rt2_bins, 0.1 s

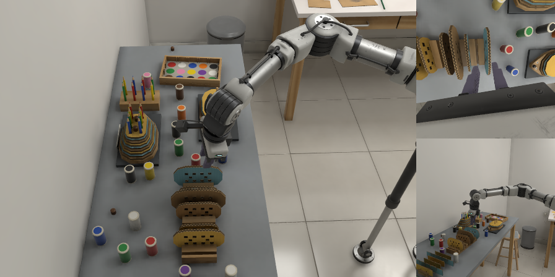R 864 43 158, 18 -17 -97, 17 -97 20, 27. Base. Camera 889 808 1032, -3 -69 -72, -100 4 0

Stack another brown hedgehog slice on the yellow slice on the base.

0 132 139 129 136 135 120 198 128 128 128
